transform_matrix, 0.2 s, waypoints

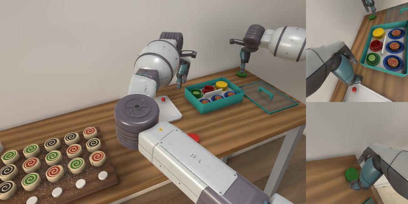R 931 -466 56, 0 0 -100, 64 -77 0, 49, tips 21 11 153, 21 106 155, 9 54 93. L 900 -20 104, -7 10 -99, -61 79 12, 27, tips 21 -25 153, 22 -92 155, 8 -54 92. Camera 103 528 676, 73 -36 -58, -47 -88 -5
right matrix: 0.766 0.643 0.000 0.931 0.643 -0.766 0.001 -0.466 0.000 -0.001 -1.000 0.056; gripper: 0.049; thumb: 0.021 0.011 0.153; index: 0.021 0.106 0.155; middle: 0.009 0.054 0.093
left matrix: -0.792 -0.607 -0.067 0.900 -0.610 0.786 0.100 -0.020 -0.008 0.120 -0.993 0.104; gripper: 0.027; thumb: 0.021 -0.025 0.153; index: 0.022 -0.092 0.155; middle: 0.008 -0.054 0.092

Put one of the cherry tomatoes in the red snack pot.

right matrix: 0.766 0.643 -0.001 0.931 0.643 -0.766 0.000 -0.466 -0.001 0.000 -1.000 0.056; thumb: 0.021 0.011 0.154; middle: 0.009 0.054 0.092
left matrix: -0.671 -0.741 -0.033 0.921 -0.741 0.670 0.037 0.031 -0.005 0.049 -0.999 0.094; gripper: 0.028; thumb: 0.022 -0.025 0.153
